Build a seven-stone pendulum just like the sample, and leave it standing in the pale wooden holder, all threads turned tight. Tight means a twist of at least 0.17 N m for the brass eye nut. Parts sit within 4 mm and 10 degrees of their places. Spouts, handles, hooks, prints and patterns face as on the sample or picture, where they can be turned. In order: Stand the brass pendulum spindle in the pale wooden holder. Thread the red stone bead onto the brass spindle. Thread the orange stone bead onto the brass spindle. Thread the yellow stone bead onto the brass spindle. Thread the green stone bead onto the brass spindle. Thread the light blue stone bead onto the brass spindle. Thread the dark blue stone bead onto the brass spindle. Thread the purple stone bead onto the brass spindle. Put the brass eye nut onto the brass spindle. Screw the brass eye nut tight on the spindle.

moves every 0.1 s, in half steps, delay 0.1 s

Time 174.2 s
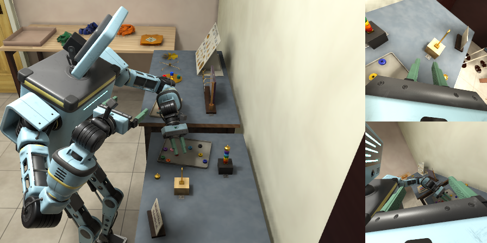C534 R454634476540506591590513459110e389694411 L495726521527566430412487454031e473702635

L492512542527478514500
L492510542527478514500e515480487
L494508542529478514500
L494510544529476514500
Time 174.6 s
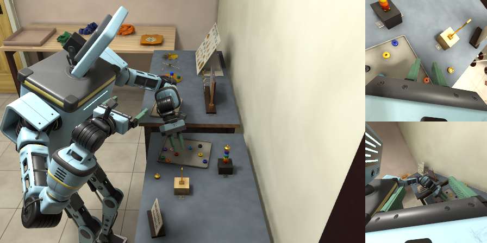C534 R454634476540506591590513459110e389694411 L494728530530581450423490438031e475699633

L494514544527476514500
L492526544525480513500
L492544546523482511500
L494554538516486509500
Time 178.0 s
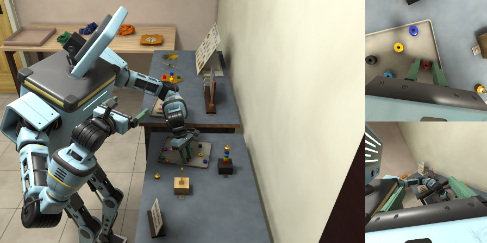C534 R454634476540506591590513459110e389694411 L504748535526594479439500421031e478703622

hold
hold
hold
hold
L500482500
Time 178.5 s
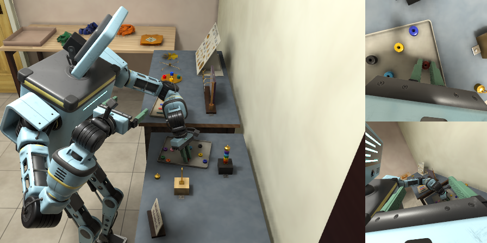C534 R454634476540506591590513459110e389694411 L504748535526594479439500421020e478703622

L500462496e512478495
L499440478500504500500
L496428456500506500500
L494430432502510500500
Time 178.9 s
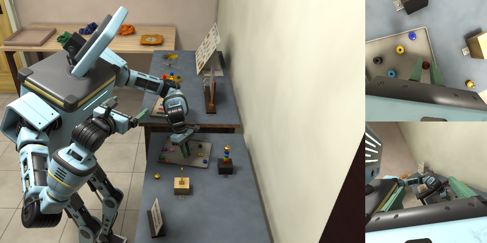C534 R454634476540506591590513459110e389694411 L504738532526594479437500422020e480699620

L493440413502512500500
L493446407500512500500
L495448408498514500500
L493448407498514500500
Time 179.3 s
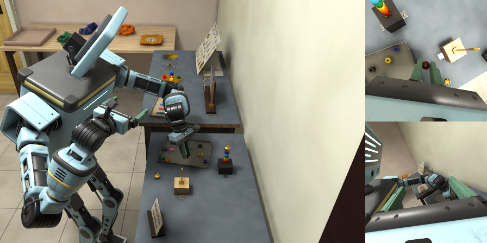C534 R454635476540506591590513459110e389694411 L503725513524594477431500428020e485693603

L493448407500512500500
L493456405500512500500
L493468407500512498500
L496486430
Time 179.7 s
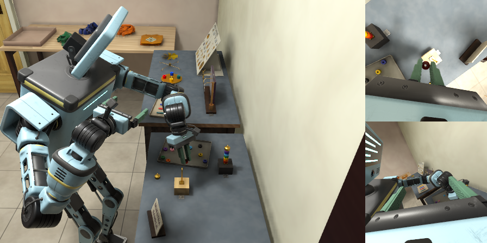C534 R454634476540506591590513459110e389694411 L501715493521594475424500435020e485686583

L497502454498502500500
L499506478
L500504492
hold
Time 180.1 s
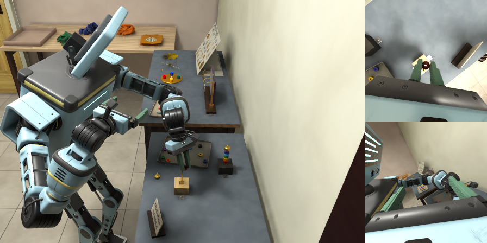C534 R454635476540506591590513459110e389694411 L501715484521594474423500436020e482683573

hold
hold
L491500514
L485502523
L487508521
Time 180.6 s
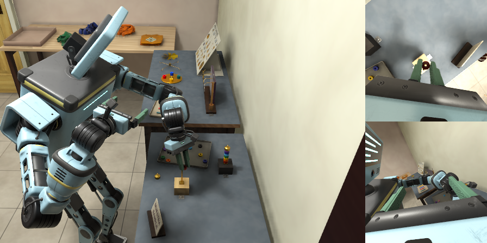C534 R454634476540506591590513459110e389694411 L500715486521594474423500436020e483683573

L491512512
L498520504
L500528500
L500546500
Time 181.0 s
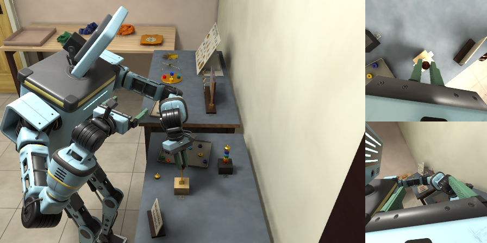C534 R454634476540506591590513459110e389694411 L498718488521594474423500436020e483686577

L500560500
L500566500
L500564500
L500550500
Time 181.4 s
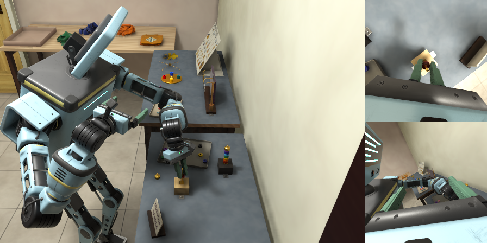C534 R454634476540506591590513459110e389694411 L498731488521594474423500436020e482692578

L500532500500500500511
L500516500
hold
hold
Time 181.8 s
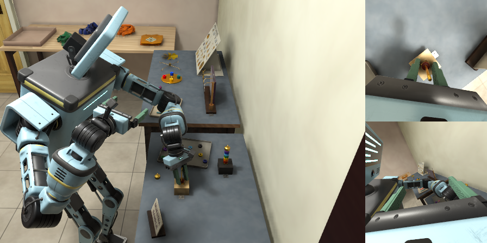C534 R454634476540506591590513459110e389694411 L498737488521594474423500437031e481695578

hold
hold
hold
L500482500
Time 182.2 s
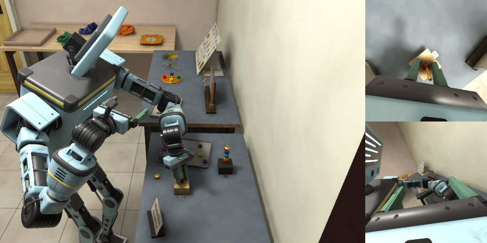C534 R454634476540506591590513459110e389694411 L498737488521594474423500437031e481695578

L500460500
L500432500
L500416500
L500418500
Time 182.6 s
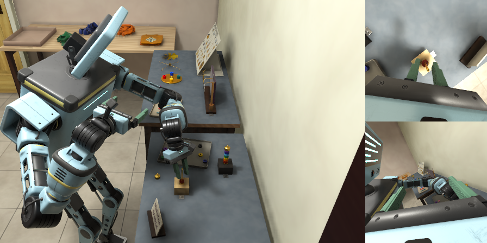C534 R454634476540506591590513459110e389694411 L498727488521594474423500436031e482691578

L496438506
L488470527500494500500
L483500553502490500500
L476524577502486500500
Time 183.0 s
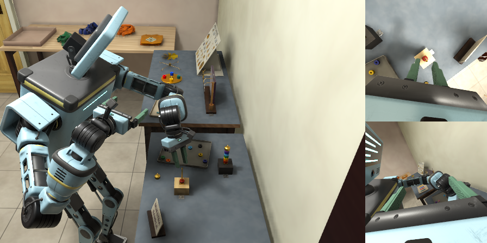C534 R454635475540506591590513459110e389694411 L496716492522594475425500434031e484685579

L469534588500482500500
L467540592502482502500
L467542592502482502500
L467546590502482502500
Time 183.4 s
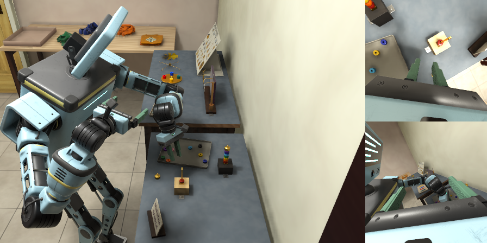C534 R454634476540506591590513459110e389694411 L491722508524594478432500427031e485692594

L469550586502484502500
L474560577502486500500
L478566565502488500500
L486558541
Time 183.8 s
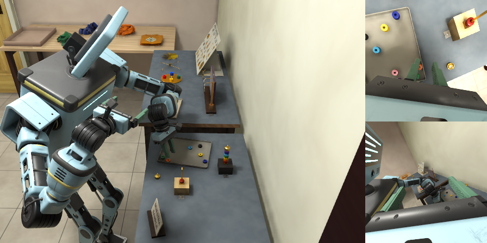C534 R454634476540506591590513459110e389694411 L483735529527595482442500418031e482699611

L493544520
L498524506
L500508502
L500502500
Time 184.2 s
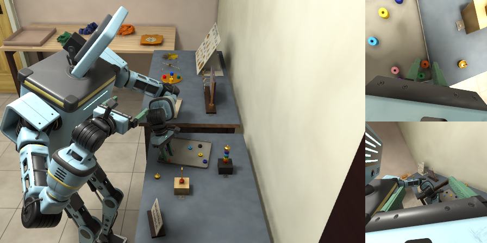C534 R454634476540506591590513459110e389694411 L482743533526595482444500417031e478704617

hold
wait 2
L502508498500500500469
L504514498
L502516498
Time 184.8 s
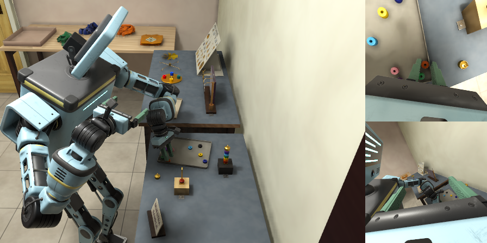C534 R454634476540506591590513459110e389694411 L482744533526595483444500417019e478704617

L502514498
L500508500
hold
hold
L501504510
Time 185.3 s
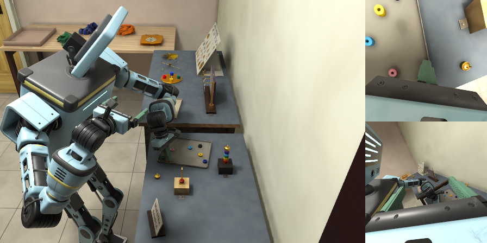C534 R454634476540506591590513459110e389694411 L482746532526595482444500417000e478705618

L503504518
L505504526
L507504526
L507504526
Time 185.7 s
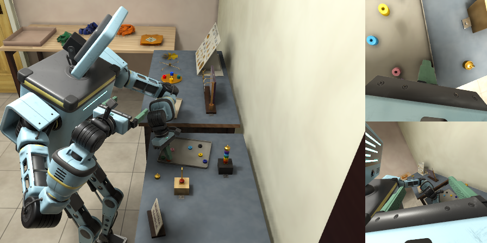C534 R454634476540506591590513459110e389694411 L483746535527595482444500417000e477704621

L503504522500500500531
L501498516
L500490506
L498484502
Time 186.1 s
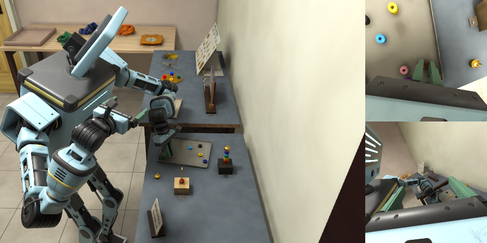C534 R454635476540506591590513459110e389694411 L483746540527595482443500418022e476703626

L496482500
L496488500
hold
hold
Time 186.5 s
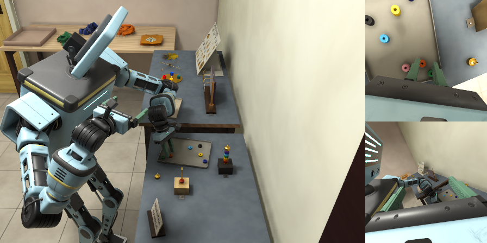C534 R454634476540506591590513459110e389694411 L483743540527595482444500417031e477702626

hold
hold
L504508506500504500500
L507516512500508500500
L507522510
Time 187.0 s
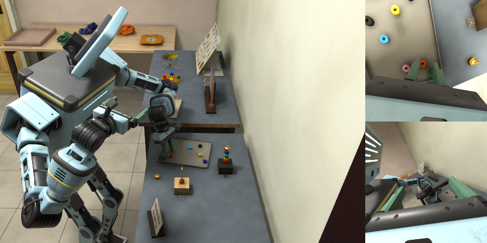C534 R454634476540506591590513459110e389694411 L483744541526595482442500419031e476702626

L504524504500504500500
L500518502
hold
hold
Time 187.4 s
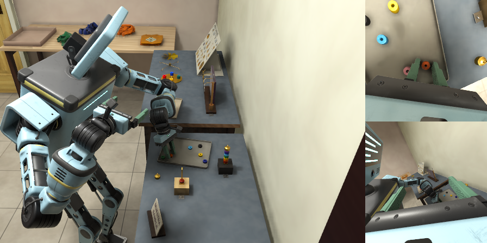C534 R454634476540506591590513459110e389694411 L484748542526595481440500420031e475703629

L500500500500500500469
hold
hold
hold
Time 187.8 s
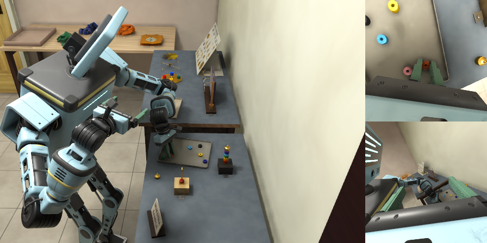C534 R454634476540506591590513459110e389694411 L484748542526595481440500420020e475703629

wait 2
L500480500
L500458498
L502434494
L505420484500502502500
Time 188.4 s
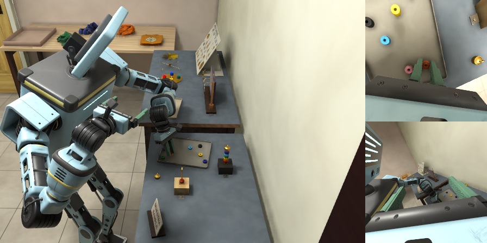C534 R454634476540506591590513459110e389694411 L484743542526595481440500420020e476702628

L512424455500506502500
L520440425500510500500e532470422
L527454409500512500500
L529460403500512500500
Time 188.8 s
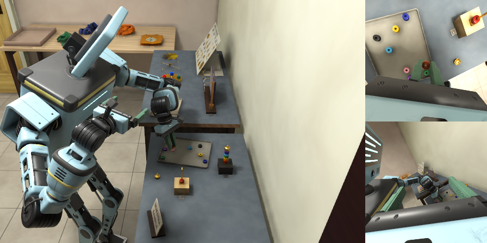C534 R454634476540506591590513459110e389694411 L487728533524595480437500423020e482696618

L527464401500512500500
L527464401498514498500
L529464401498514498500
L529464401498512500500
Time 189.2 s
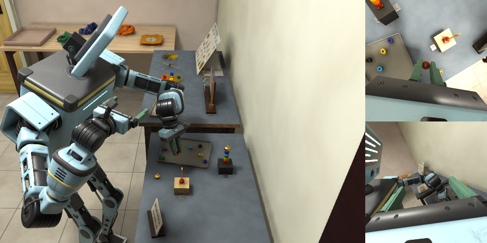C534 R454634476540506591590513459110e389694411 L493720512522595478429500429020e486690597

L529470401498512500500
L529480405498510500500
L522496427500506498500
L515508453
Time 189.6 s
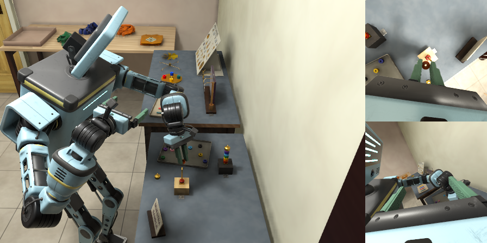C534 R454634476540506591590513459110e389694411 L499714491520595476423499436020e484683578

L509510478
L504504494498500500500
hold
L500500500
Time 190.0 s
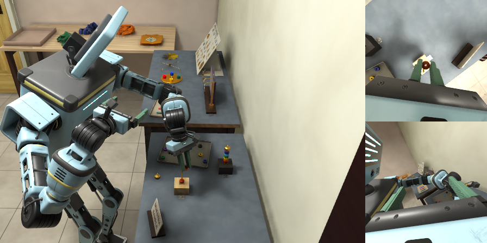C534 R454634476540506591590513459110e389694411 L501715484520595476423500436020e482681572

hold
hold
hold
L491500512
L483502523
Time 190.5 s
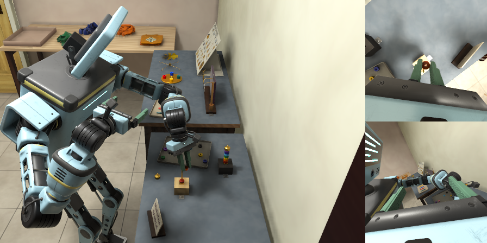C534 R454634476540506591590513459110e389694411 L501715484520595475423500436020e482682572

L483506523
L487510515
L494516508
L500522502
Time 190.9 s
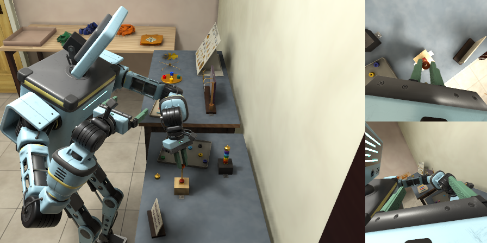C534 R454634476540506591590513459110e389694411 L498716488520595475423500436020e483684576

L500536500
L500552500
L500562500
L500560498
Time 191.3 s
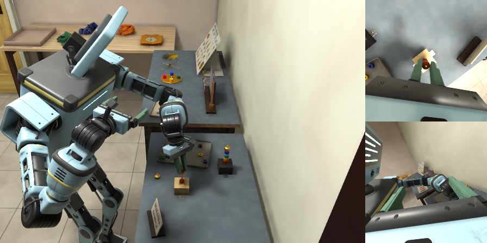C534 R454634476540506591590513459110e389694411 L498725488520595475423500436020e483688577

L502548498
L500530500500500500511
L500514500
hold
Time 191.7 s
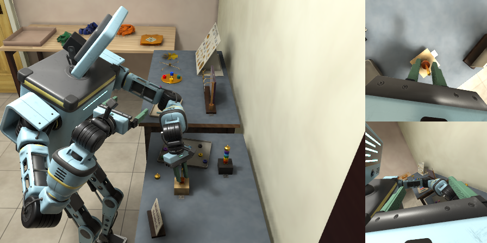C534 R454634476540506591590513459110e389694411 L498734488520595476423500437031e481692578

hold
hold
hold
L500482500
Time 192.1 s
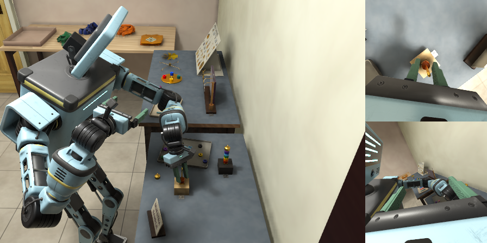C534 R454634476540506591590513459110e389694411 L498734488520595475423500437031e481693578

L500460500
L500434500
L500420502
L502428506
